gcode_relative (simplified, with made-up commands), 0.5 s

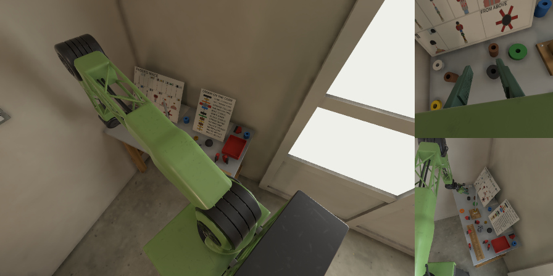R 948 -154 112, 21 -71 -67, -96 -28 0, 49. Base. Camera -7 143 1066, 43 -42 -80, -70 -71 0

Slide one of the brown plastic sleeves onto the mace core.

G91 G1 X108.2 Y11.9 Z-20.7
